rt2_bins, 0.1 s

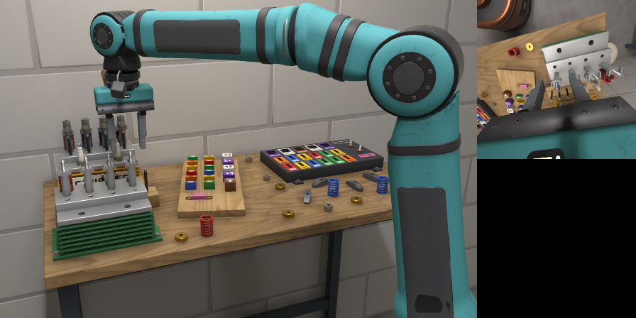R 604 348 210, 0 0 -100, 15 99 0, 48. Base. Camera -335 613 531, 82 -46 -35, -49 -87 0

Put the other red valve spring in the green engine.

0 117 110 120 128 128 128 144 128 128 128
